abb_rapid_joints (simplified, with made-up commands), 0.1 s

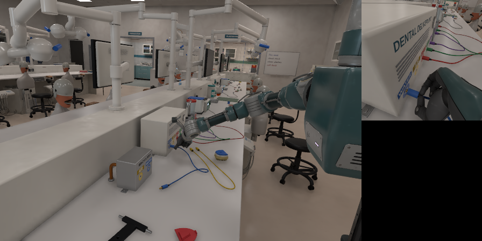R joints 53 61 -80 71 26 -56 141, 602 -526 901, 51 0 -86, -1 -100 0, 0, tips 17 35 106, 19 52 109, 6 45 63, -10 43 56, -22 42 51. Torso joints 818. Base. Camera 279 569 1385, 26 -93 -27, -96 -28 6
MoveAbsJ [53.4,60.8,-80.3,71.1,26.2,-56.5,140.9], v10, fine, tool0;
g_MoveTo 0.0;
Set_thumb [17.4,34.7,106.4];
Set_index [18.9,51.9,108.7];
Set_middle [6.3,45.4,63.0];
Set_ring [-10.2,43.1,56.1];
Set_little [-21.8,41.9,51.1];
Set_torso [817.8];
Set_base [0.0,0.0,0.0];

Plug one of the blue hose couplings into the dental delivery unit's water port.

MoveAbsJ [56.0,57.9,-82.0,67.8,27.2,-55.8,140.1], v150, fine, tool0;
g_MoveTo 0.2;
Set_thumb [18.3,41.7,103.4];
Set_index [21.0,43.7,103.7];
Set_middle [6.3,45.4,62.9];
Set_ring [-10.7,42.6,56.8];
Set_little [-21.4,41.9,51.0];
Set_base [-0.1,0.0,-0.1];
